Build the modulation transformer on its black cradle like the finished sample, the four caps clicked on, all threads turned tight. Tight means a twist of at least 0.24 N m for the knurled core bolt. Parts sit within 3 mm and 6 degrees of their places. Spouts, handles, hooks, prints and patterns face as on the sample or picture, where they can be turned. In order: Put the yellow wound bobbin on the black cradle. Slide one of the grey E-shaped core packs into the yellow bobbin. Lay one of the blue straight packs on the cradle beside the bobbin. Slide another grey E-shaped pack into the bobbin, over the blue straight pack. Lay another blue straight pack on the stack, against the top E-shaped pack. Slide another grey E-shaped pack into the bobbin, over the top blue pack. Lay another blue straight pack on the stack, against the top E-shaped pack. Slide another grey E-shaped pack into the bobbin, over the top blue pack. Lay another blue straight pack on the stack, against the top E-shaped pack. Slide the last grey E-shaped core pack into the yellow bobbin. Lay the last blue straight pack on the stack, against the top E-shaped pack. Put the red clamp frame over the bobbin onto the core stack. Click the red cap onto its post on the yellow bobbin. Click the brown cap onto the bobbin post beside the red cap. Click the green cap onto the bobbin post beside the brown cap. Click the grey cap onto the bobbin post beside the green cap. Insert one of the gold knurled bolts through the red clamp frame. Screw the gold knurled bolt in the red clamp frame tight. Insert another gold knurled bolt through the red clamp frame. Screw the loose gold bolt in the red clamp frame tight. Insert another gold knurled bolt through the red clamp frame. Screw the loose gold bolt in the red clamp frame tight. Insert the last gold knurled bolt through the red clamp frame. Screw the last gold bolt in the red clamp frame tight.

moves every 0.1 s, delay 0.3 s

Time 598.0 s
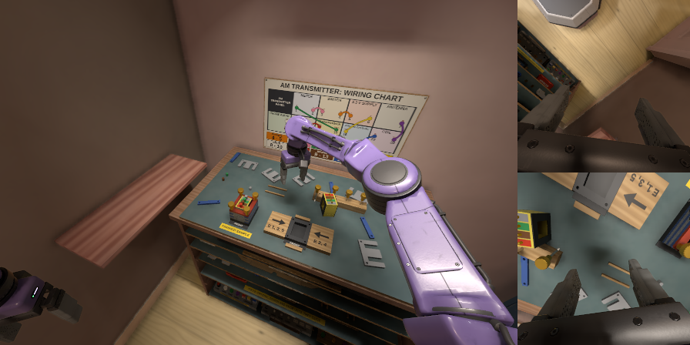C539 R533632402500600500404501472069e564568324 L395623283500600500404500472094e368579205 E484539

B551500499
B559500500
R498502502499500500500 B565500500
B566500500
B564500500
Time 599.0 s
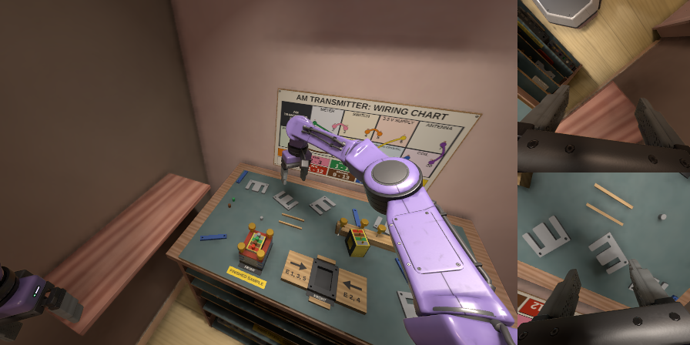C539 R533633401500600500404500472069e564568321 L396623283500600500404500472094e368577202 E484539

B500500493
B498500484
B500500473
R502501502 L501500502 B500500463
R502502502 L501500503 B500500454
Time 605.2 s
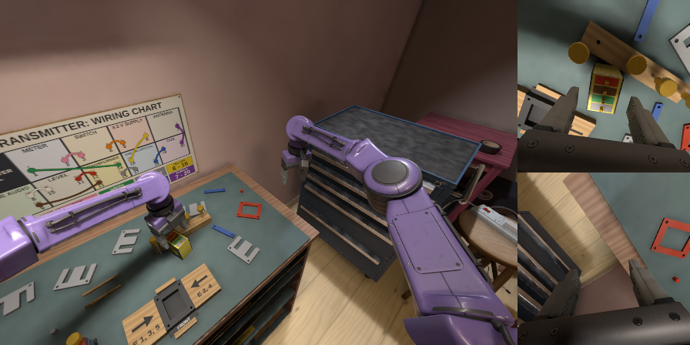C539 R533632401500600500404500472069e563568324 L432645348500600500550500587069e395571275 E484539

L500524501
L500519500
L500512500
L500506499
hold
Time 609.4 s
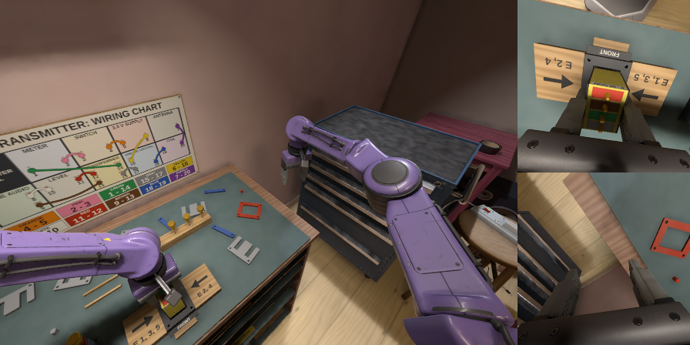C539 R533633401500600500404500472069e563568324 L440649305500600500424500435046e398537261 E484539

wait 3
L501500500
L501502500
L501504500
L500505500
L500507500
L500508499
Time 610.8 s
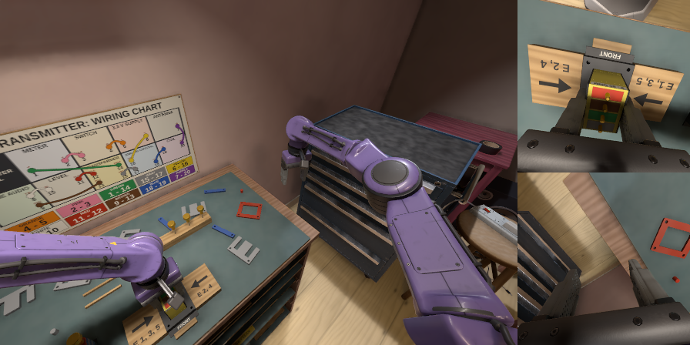C539 R533633401500600500404500472069e564568324 L440654305500600500424500435046e399539263 E484539

L501501499500500500513
hold
hold
L500500500
hold
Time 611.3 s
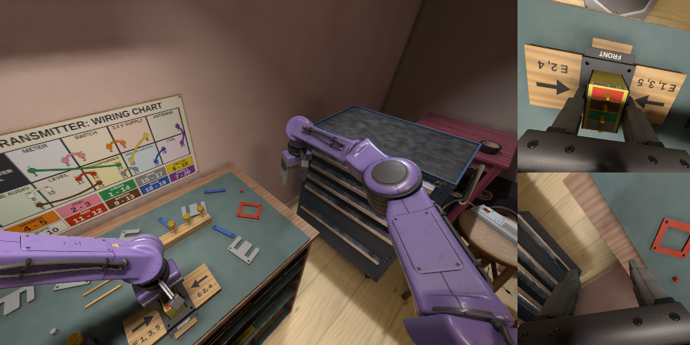C539 R533633401500600500404500472069e563568324 L440655306500600500424500435060e399539264 E484539

hold
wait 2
L500491500e496498494
L500481500e494494488
L500466500e492487480
L496457500e490484474
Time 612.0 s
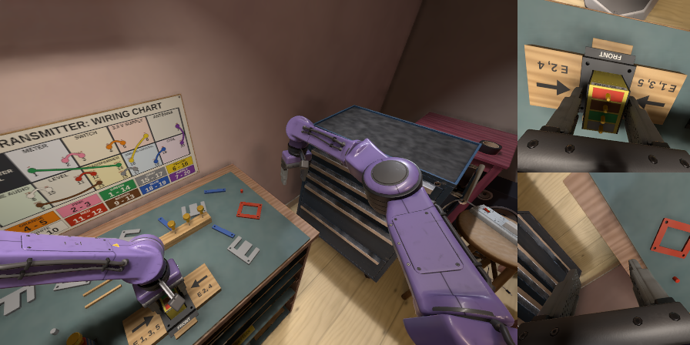C539 R533633401500600500404500472069e563568324 L440655306500600500424500435059e399539264 E484539

L481458503500502500500e483488469
L463468508500504500500e475498468
L446487512500507500500e469511472
L435503515500510501492e468521478
L430515515500511501500e469527483
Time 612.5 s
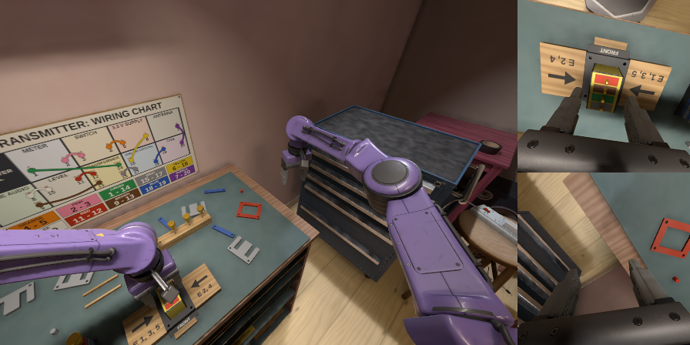C539 R533632401500600500404500472069e563568324 L439643306500600501424500435059e396535257 E484539

L429520516501512501495e471530486
L429522516501512501500e474530488
L429522516501513501500e478530490
L429523515501513502500e482529493
L429523516502512502492e485529495
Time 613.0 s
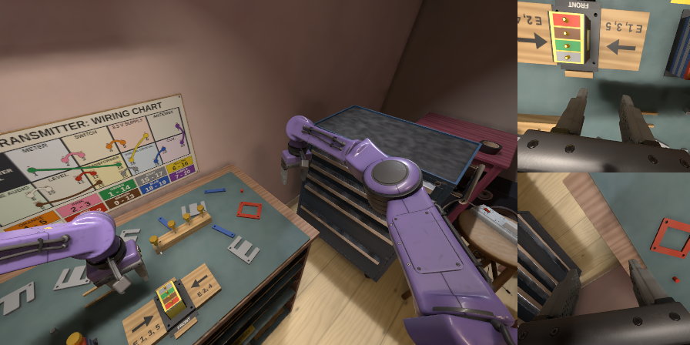C539 R533632401500600500404500472069e564568324 L415642311500600501416501445046e384542247 E484539

L429522516502512502500e487529498
L429522516502512501500e490529502
L429522516502512501500e493528506
L431521516502512501500e495530509
L440519514502511501500
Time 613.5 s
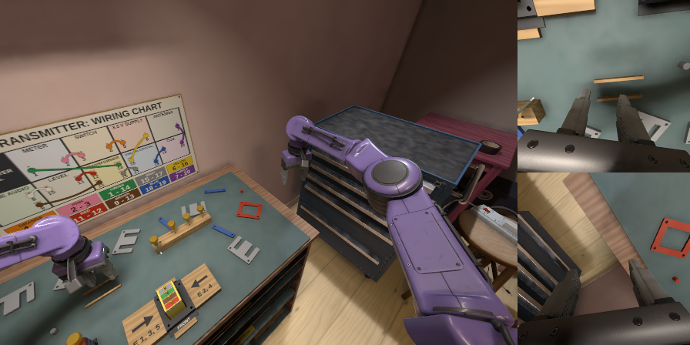C539 R533632401500600500404500472069e564568324 L387651318499600503408500461038e376554244 E484539

L451515512501509501500
L466510508501506501500
L479506506501504501500
hold
hold
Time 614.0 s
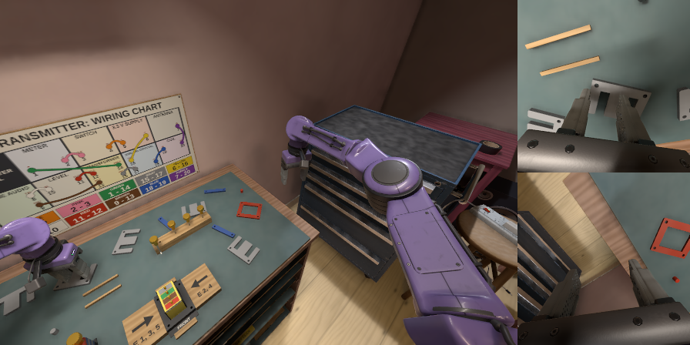C539 R533632401500600500404500472069e564568324 L362659323500600504403501475038e374565247 E484539

L499500501
hold
hold
hold
L500504500
L500509501
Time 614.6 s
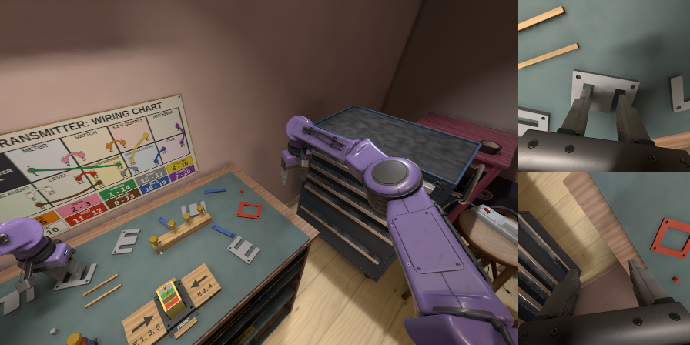C539 R533632401500600500404500472069e563568324 L356661325499600505402500479038e374568249 E484539

L500514501
L500515501
L501513501
L500509500
L500505500
hold
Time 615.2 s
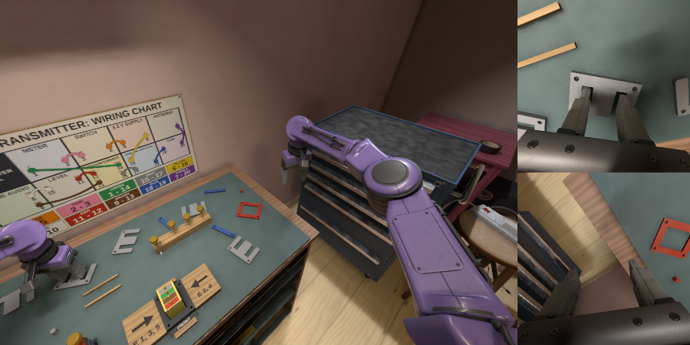C539 R533632401500600500404500472069e563568324 L356664325499600505402500479038e375569251 E484539

hold
L500500500500500500462
hold
hold
hold
hold
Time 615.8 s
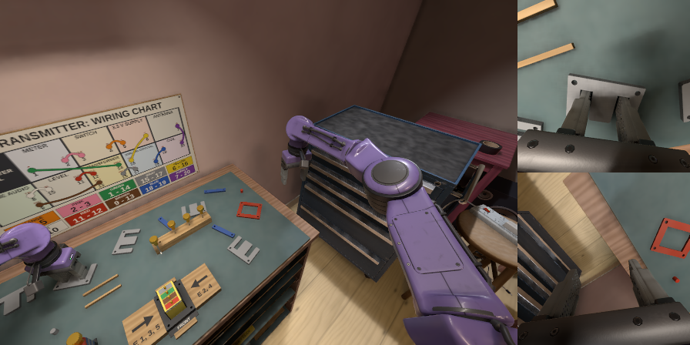C539 R533632401500600500404500472069e563568324 L356667325499600505402500479038e375570251 E484539

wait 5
L501492499
L505483498
L517474493500504500500
L532470487500510500500e492481475
L548475480500518500500e491482471
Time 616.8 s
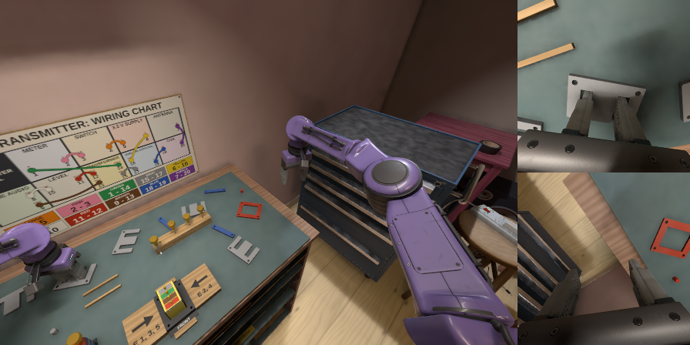C539 R533632401500600500404500472069e563568324 L356666325499600505402500479031e375570251 E484539

L559483475500525500500
L565492472500529500500
L567497471500532500500
L568499471500532500500e496497484
L568500471500533499500
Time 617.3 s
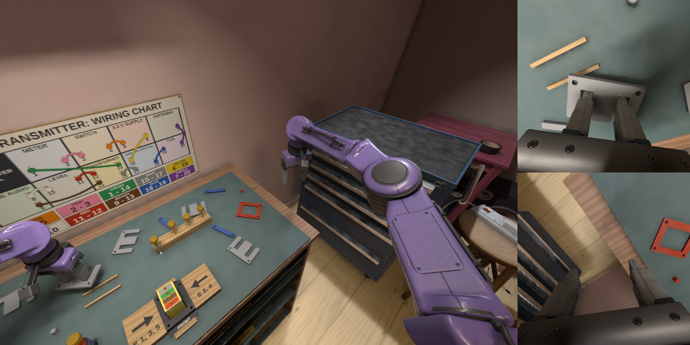C539 R533633401500600500404500472069e563568324 L368658320499600505400500494031e372564243 E484539

L569500471500532499500
L568500471500532499500
L568500471500532500500e503496506
L567500471499532500500e505496512
L562502473499529500500
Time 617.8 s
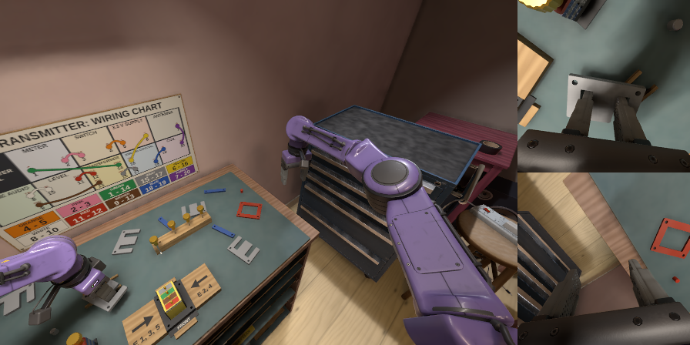C539 R533633401500600500404500472069e563568324 L392657310501600505405499532031e371561236 E484539

L555504476500524500500
L541506482500516499500
L528507488
L515506493
hold
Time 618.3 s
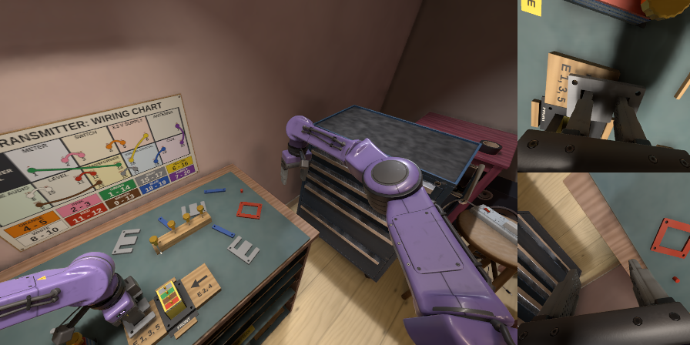C539 R533632401500600500404500472069e563568324 L420658298503600504430500571031e373559241 E484539

L502502499
hold
hold
hold
L502501501500500501500
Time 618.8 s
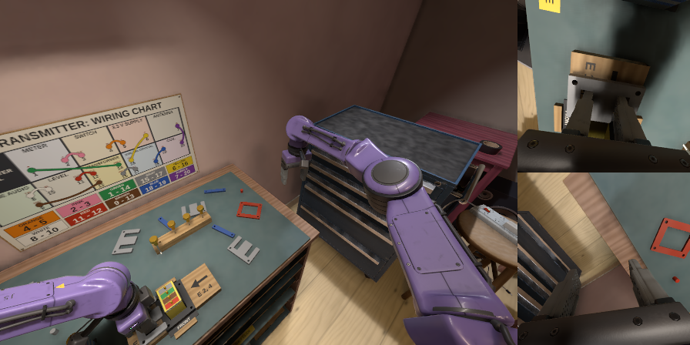C539 R533632401500600500404500472069e563568324 L428660295504600503435500576031e374559245 E484539

L504502503
L507503505
L508502507
L510500508
L510499509500500500500
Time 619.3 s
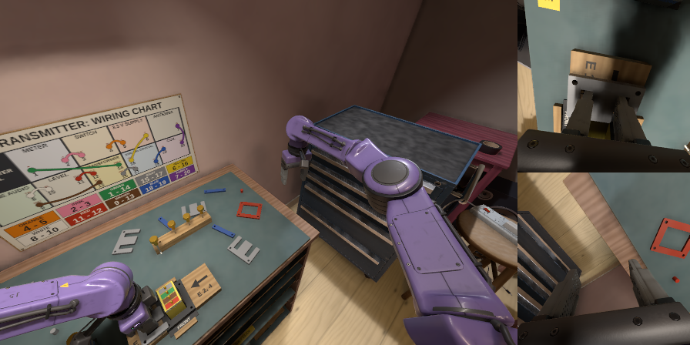C539 R533632401500600500404500472069e564568324 L428661295504600503435500576031e375559246 E484539

L510499508
L509500507e506501511
L507500505e504503508
L505500504
hold
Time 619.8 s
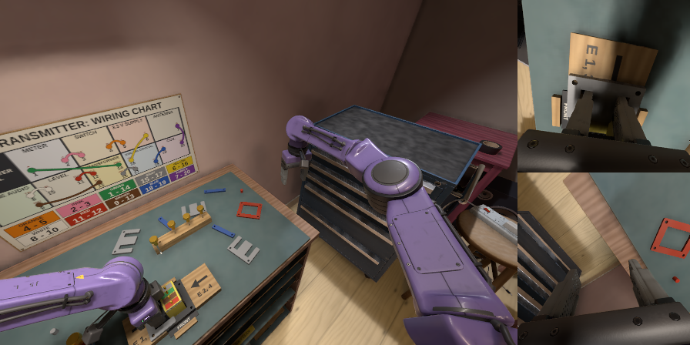C539 R533632401500600500404500472069e563568324 L432662298503600503435500576031e378558252 E484539

hold
hold
hold
L501501501500500500510
L501501501500500500506
hold
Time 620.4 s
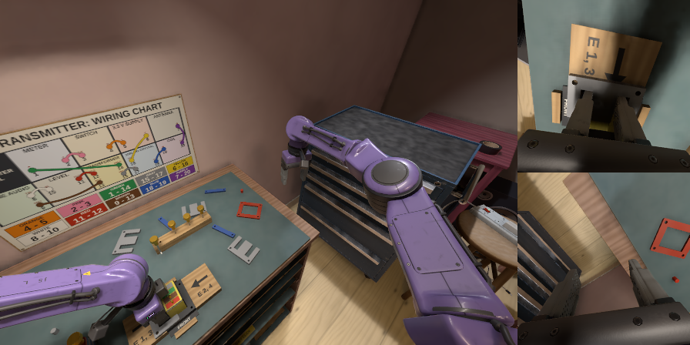C539 R533632402500600500404500472069e564568324 L434662300503600503435500576031e379559254 E484539

hold
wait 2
L501495501
L501491501
L501489501
L500490499500500500487
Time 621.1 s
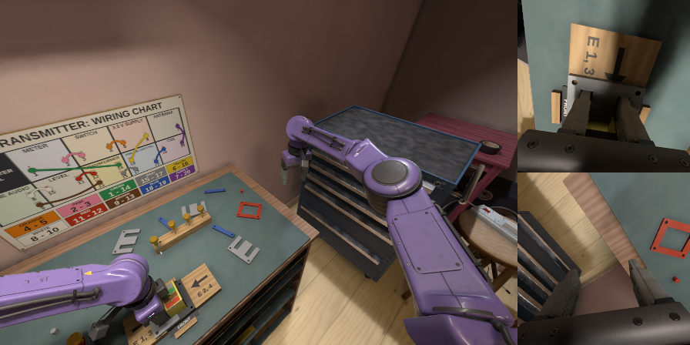C539 R533632402500600500404500472069e564568324 L433662300503600503435500576037e379559254 E484539

L495493495
L488497489499500501470
L479499481498500502500
L473500477498500502495e485503470
L476500479498500502500e486505472
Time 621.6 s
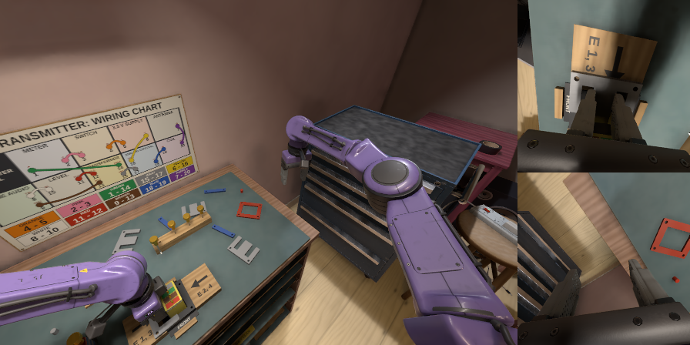C539 R533632402500600500404500472069e563568324 L433659300503600503435500576024e379557253 E484539

L482501484
L491504491
L496508496
L499510499
L500509501500500501500
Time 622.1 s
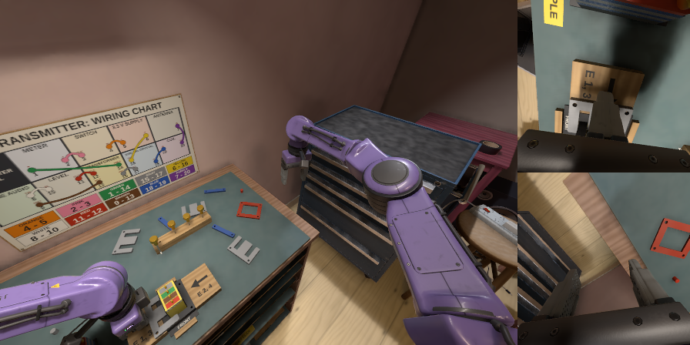C539 R533632402500600500404500472069e564568324 L425659292501600501435500576000e374558243 E484539

L503505503
L507502506
L510500509
L512500510
L512500510
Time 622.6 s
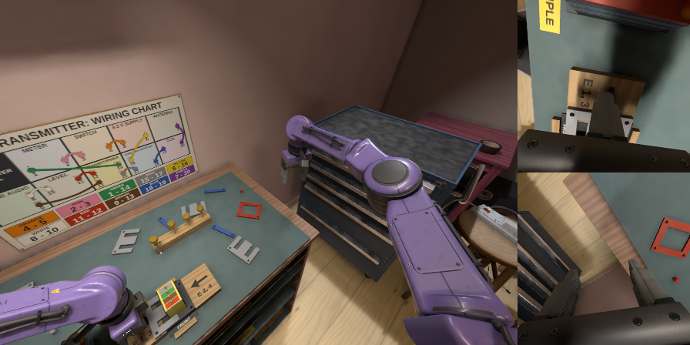C539 R533632401500600500404500472069e563568324 L424662291500600500435500576000e374559243 E484539

L512500510
L510500508
L508500507
hold
L503500502
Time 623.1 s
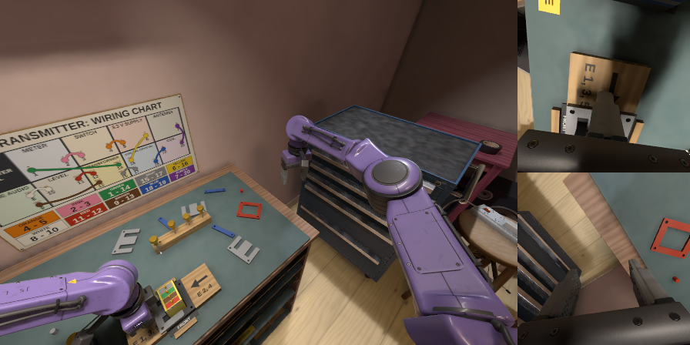C539 R533632401500600500404500472069e563568324 L428662295500600500435500576000e377558250 E484539

hold
hold
hold
E508501
E530505
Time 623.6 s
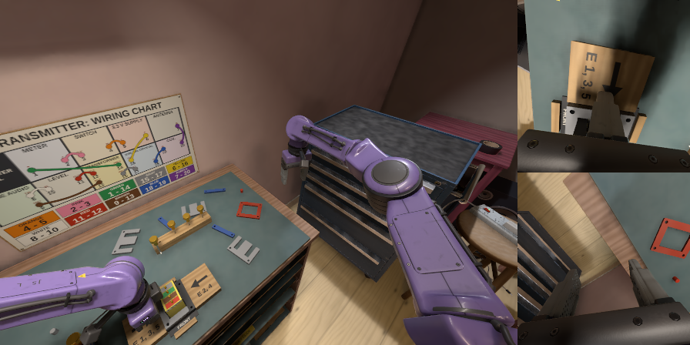C539 R533632401500600500404500472069e563568324 L430662297500600500435500576000e379557253 E484539

E564511
E599518
E627522
E640525
E637524
E617520
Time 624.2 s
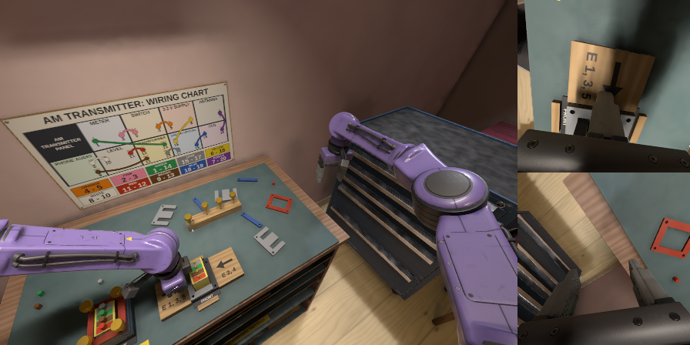C541 R575631388500600500400500497069e585567305 L449661313500600500456500590000e388557283 E498541

E583514
hold
hold
hold
hold
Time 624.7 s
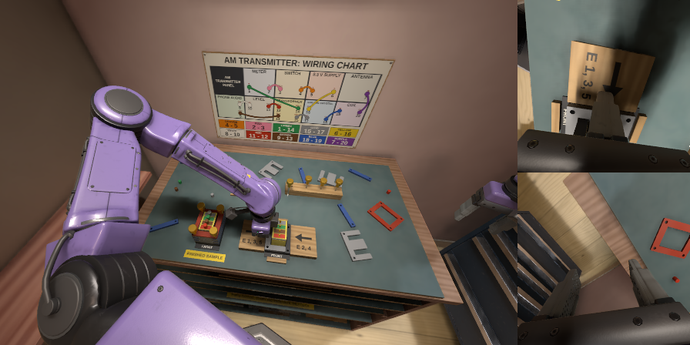C548 R651629318500600500416500555069e612565244 L505659328500600500515500599000e438555338 E533547

hold
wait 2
L497492501e491500499
L494483501
L494466501
L494452501
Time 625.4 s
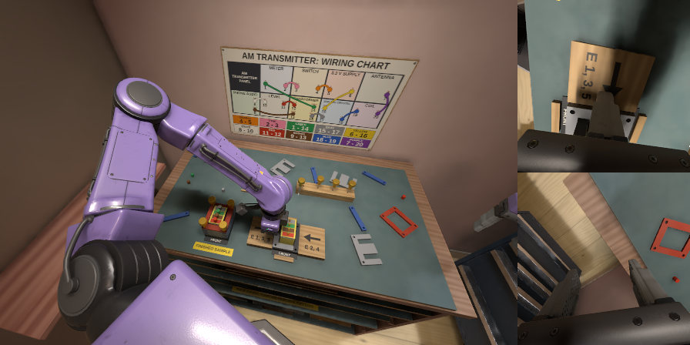C548 R655629311500600500419500559069e613565239 L509659327500600500520500598000e443554341 E536548

L489441502e465481483
L480439505500499500510e454486478
L463452511500494501508e438504476
L448469515500490501500
L440486517499487501500
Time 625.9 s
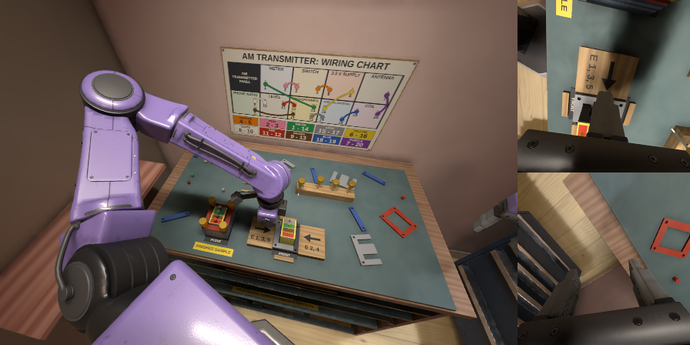C548 R655630311500600500419500559069e612565239 L506644328500600501520499598000e434550337 E536548

L440497516499487500507
L443502515499488500513e438601461
L445505514500489501500
L442505516500488501506
L436506518501486502500
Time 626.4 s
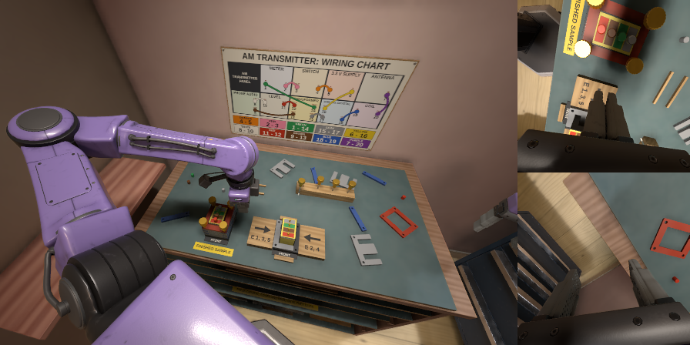C548 R655629311500600500419500559069e613565239 L488633334501600500507500600006e407560326 E536548

L431506520501485502509
L427507520501484502500
L427510520500484502500
L432521518500486502500
L441533516500488502500e499521456
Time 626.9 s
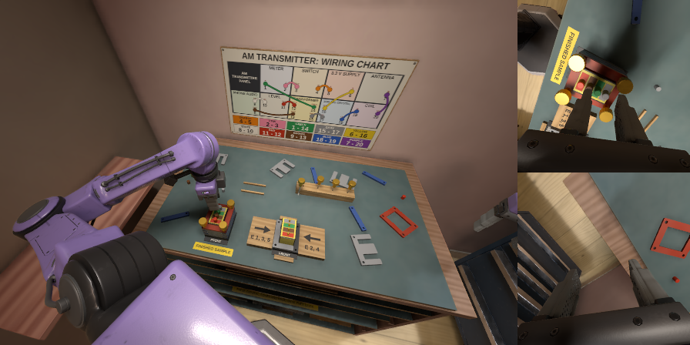C548 R655629311500600500419500559069e613565239 L463635341502600500489500599034e392599304 E536548

L457546511500492502500e500514465
L473552507e500509474
L486547503e499504483
L494537501e499500491
L497523500e498497495
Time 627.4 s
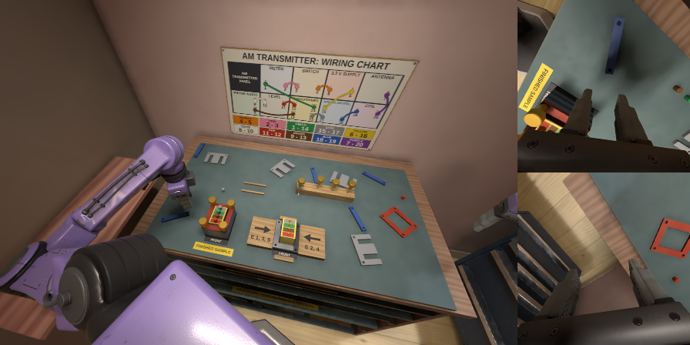C548 R655629311500600500419500559069e613565239 L440645347501600500473500596034e390610284 E536548

L499513500
L499506500
hold
hold
hold
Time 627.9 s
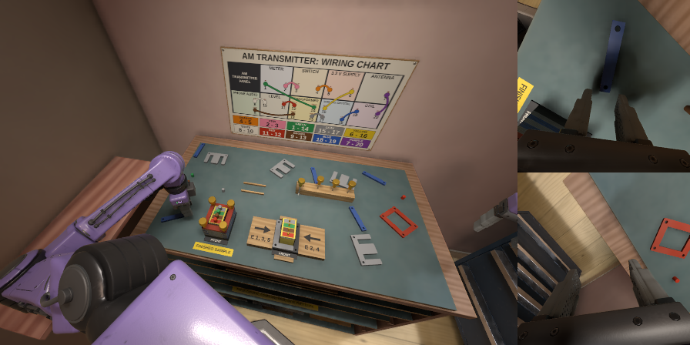C548 R655629311500600500419500559069e613565239 L438657348500600500472500596034e389611280 E536548

hold
L500504500
L500509500
L501514500
L501515500e500501499
L500513500e498496501
L500509500e496493502
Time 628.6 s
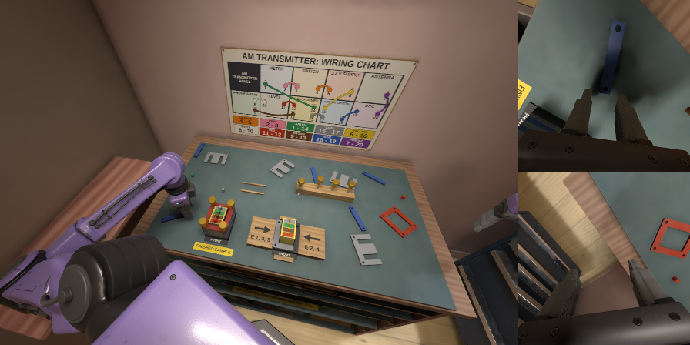C548 R655630311500600500419500559069e613565239 L438659348500600500472500596034e389611279 E536548

hold
L500502500
hold
L500500500500500500466
hold
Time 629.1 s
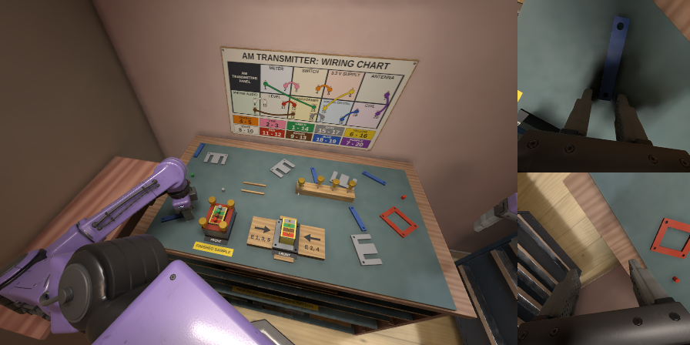C548 R655629311500600500419500559069e613565239 L438663348500600500472500596034e389610280 E536548

hold
hold
hold
hold
L500492500
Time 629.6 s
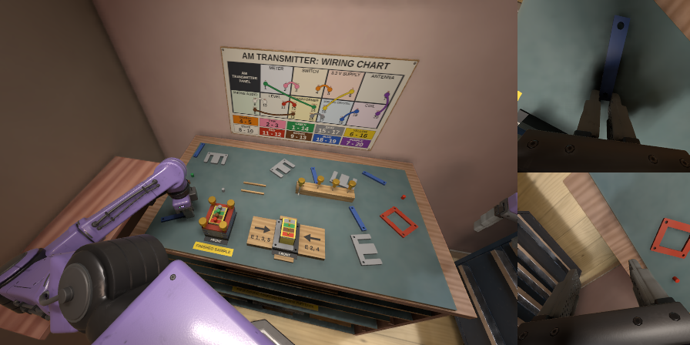C548 R655629311500600500419500559069e613565239 L438663348500600500472500596015e388610280 E536548

L500481500
L500464500
L500449500e492480509
L502437500e492476514
L507433499499499500500
L525445498499493500500
L544462496499486500500
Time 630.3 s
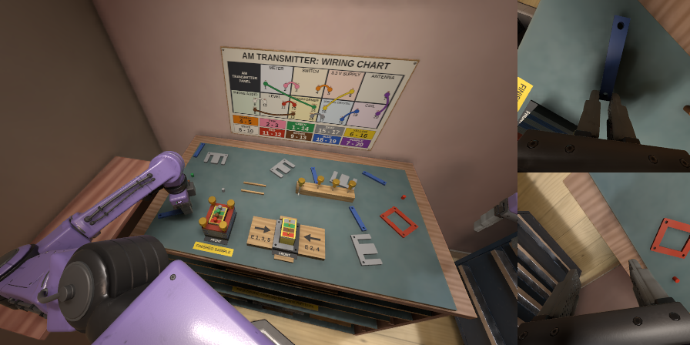C548 R655629311500600500419500559069e613565239 L438655348500600501472499596015e387606281 E536548

L562480494500480500500
L570490493500478500500
L573495492500477500500
L574497492500476499500
L574498492500475499500
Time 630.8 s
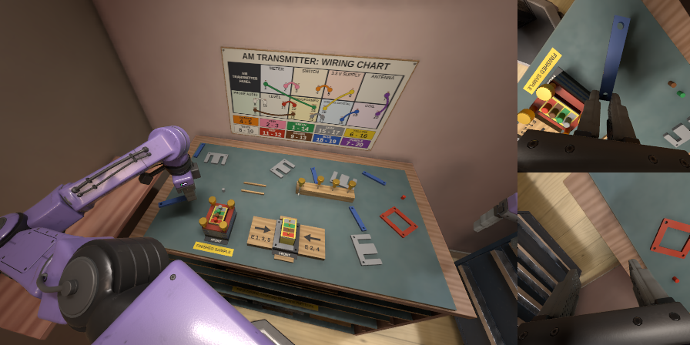C548 R655629311500600500419500559069e613565239 L449635347500600500461500592015e385593294 E536548

L574498493500475499500
L574498493500475499500
L574497493500476499500
L575497492500476499500
L575497492500476499500
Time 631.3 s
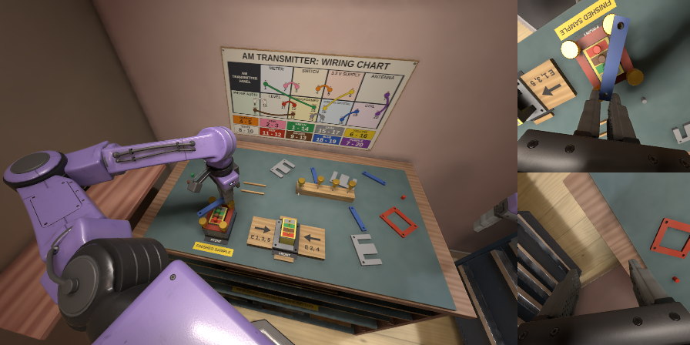C548 R655629311500600500419500559069e613565239 L477634344499600500433499574015e398577320 E536548

L575498493500475499500
L574498493500475499500e577473521
L574498494501475499500e577479514
L572502493501477499500e573487509
L559517495501482499500
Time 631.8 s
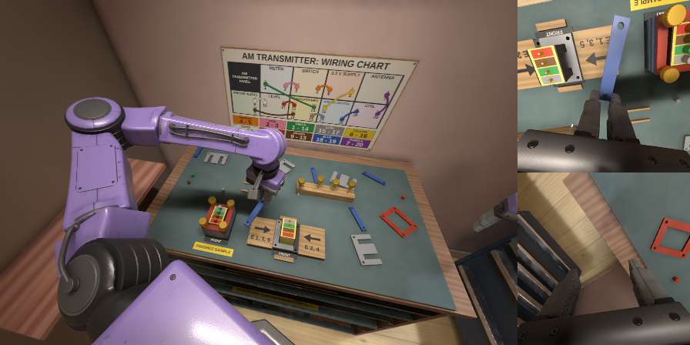C548 R655629311500600500419500559069e613565239 L507633341499600500412499548015e425560337 E536548

L542536496500488499500
L522551499
L509556500e519528506
L502549502
L500537501
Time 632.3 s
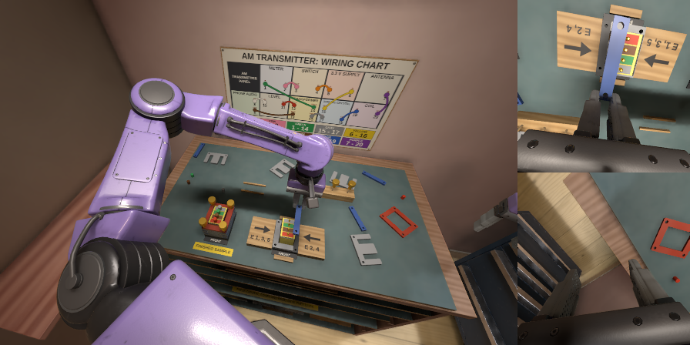C548 R655630311500600500419500559069e612565239 L532637339499600500402499522015e453555342 E536548

L500523502501500499500
L500513501
hold
hold
hold
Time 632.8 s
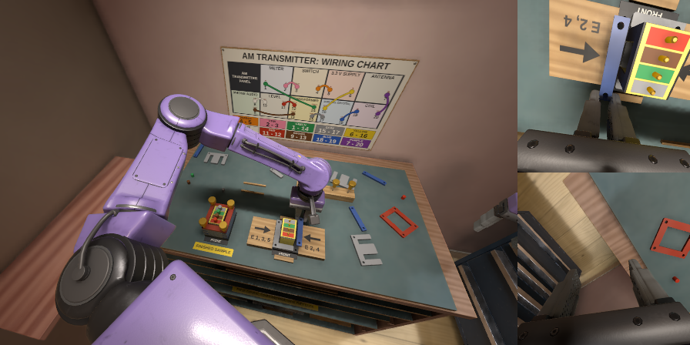C548 R655629311500600500419500559069e613565239 L535655338500600500402500519015e459564343 E536548

hold
L498503500
L496506500
L495509500
L496507500
L498505500
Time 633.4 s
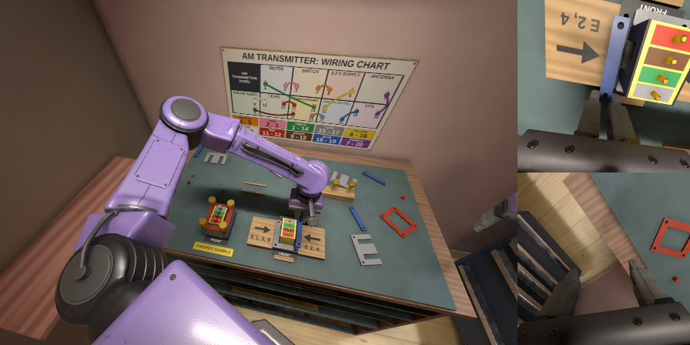C548 R655629311500600500419500559069e613565239 L535657339500600500402500519015e459565343 E536548

L499502500
hold
hold
hold
L499501501
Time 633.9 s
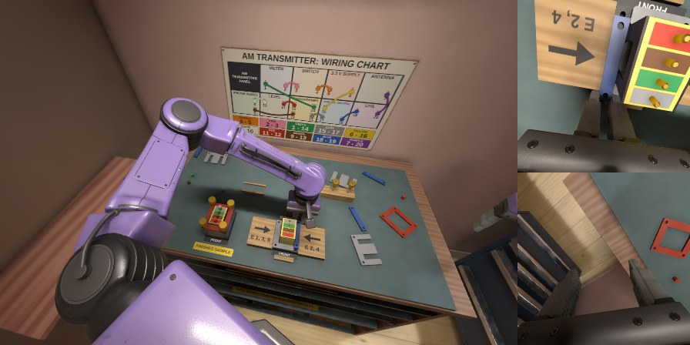C548 R655629311500600500419500559069e613565239 L534659339500600500402500519015e459566344 E536548

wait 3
L499501500500500500510
L499501500500500500507
hold
L500500500
L500500502
L501500504
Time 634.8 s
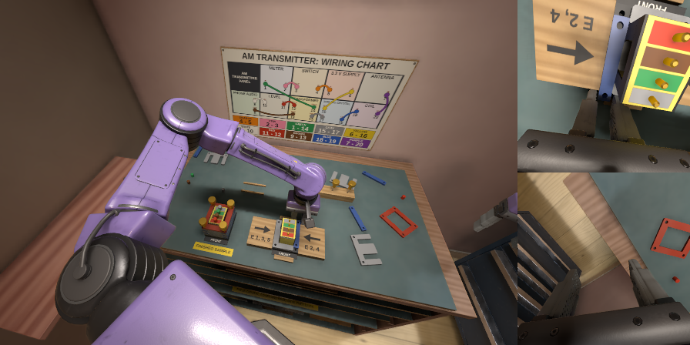C548 R655629311500600500419500559069e612565239 L533659339500600500402500519022e459566344 E536548

L502500507
L502500508
L502499507
L501499505
hold
hold
